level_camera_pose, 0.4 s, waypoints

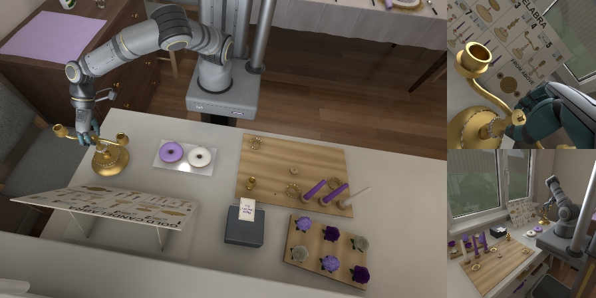R -403 659 426, -3 100 -1, -17 -2 -99, 25, tips 13 19 104, 18 56 106, 3 57 105. Base. Camera 1597, 4 86 52, 100 -5 0
R399665356497600499483498401025t500500500i500500500m500500500 B500500500

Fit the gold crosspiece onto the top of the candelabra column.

R400657356497600499483498401045t500492500i500512500m500510500
